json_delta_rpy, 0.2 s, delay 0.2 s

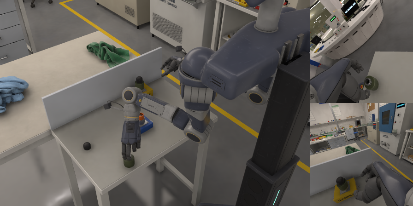R 604 -105 174, 42 58 -70, 81 -59 0, 29, tips 15 16 124, 15 77 125, 7 44 74, -10 40 66, -22 39 59. L 347 307 86, 0 0 -100, 74 -67 0, 59, tips 15 -10 124, 24 -84 125, 7 -84 125, -10 -40 66, -21 -39 60. Base. Camera -431 804 1119, 59 -49 -64, -64 -77 0

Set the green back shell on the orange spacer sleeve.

{"left": {"position": {"x": 0.1, "y": -0.5, "z": -8.6}}}
